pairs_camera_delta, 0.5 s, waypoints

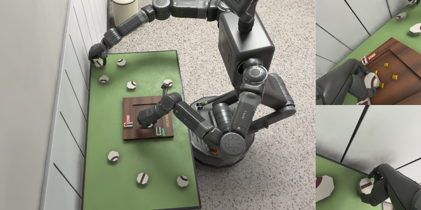R -330 -234 1589, -1 55 84, -99 -14 8, 29, tips 15 15 124, 15 74 125, 6 44 66, -10 40 58, -21 40 53. L -50 86 1367, -1 54 84, 100 -7 5, 27, tips 15 -18 124, 16 -73 125, 6 -45 62, -10 -43 56, -22 -42 51. Camera 2027, 1 -54 -84

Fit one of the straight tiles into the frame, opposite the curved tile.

R: position x=+4 y=-5 z=-13 rotation rx=+0.1 ry=-0.4 rz=-0.9 grip=-15 thumb thumb_x=+0 thumb_y=+13 thumb_z=-1 index index_x=+1 index_y=-12 index_z=-2 middle middle_x=+1 middle_y=+1 middle_z=-3 ring ring_x=-1 ring_y=+2 ring_z=-3 little little_x=+0 little_y=+1 little_z=-2 | L: position x=+0 y=+0 z=+0 grip=+1 thumb thumb_x=+0 thumb_y=+1 thumb_z=+0 index index_x=+0 index_y=-1 index_z=+0 middle middle_x=+0 middle_y=+0 middle_z=+0 ring ring_x=+0 ring_y=+1 ring_z=+0 little little_x=+0 little_y=+0 little_z=+0
